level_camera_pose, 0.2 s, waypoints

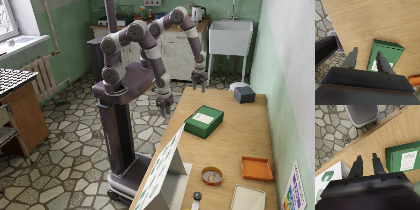R 12 775 1161, 5 100 7, 63 -9 77, 30. L 236 766 1422, 1 100 -1, 78 -1 -63, 55. Base. Camera 947, -3 52 85, 100 5 0
R503694540505600507563491577030 L559691606501600499578499437055 B500500500

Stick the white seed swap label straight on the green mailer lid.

R503694540505600506563492577030 L561688615501600500578499437070
